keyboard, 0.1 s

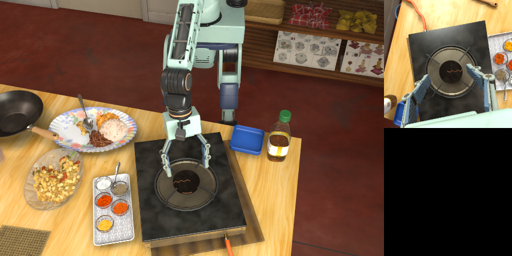R -18 947 723, 9 96 -26, -96 1 -28, 101. Camera 1113, 0 73 68, 100 0 0

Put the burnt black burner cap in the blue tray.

> a2 f10
